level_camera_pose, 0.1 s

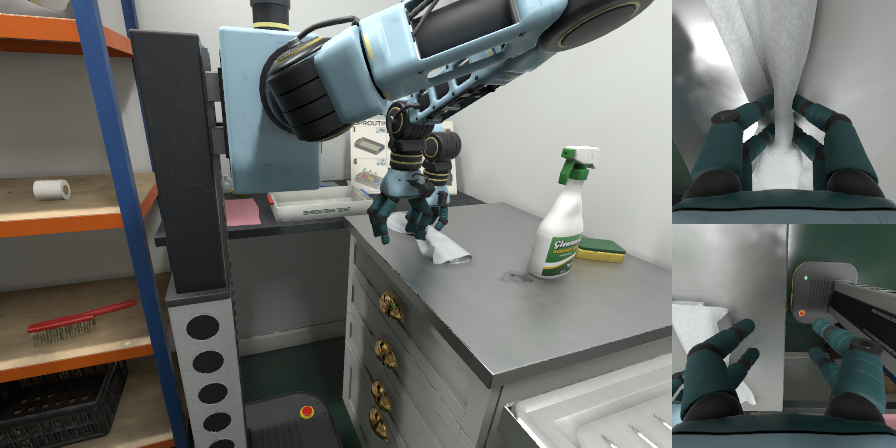R 135 269 621, 0 100 0, -94 0 -34, 59, tips 19 -38 131, 19 37 131, -19 37 131, -19 -37 131. L 240 336 784, -3 100 6, 93 0 36, 10, tips 18 12 132, 19 -14 132, -19 -12 132, -19 9 132. Base. Camera 1254, 1 38 93, 100 -3 0
R534567405500600500406500466059t500500500i500500500m500500500r500500500 L560584446497600506593500536010t500500500i500500500m500500500r500500500 B500500500

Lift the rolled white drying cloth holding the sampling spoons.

R534567405500600500406500466060 L560584446497600506593500536000t500486494i500521490m500519491r500481490
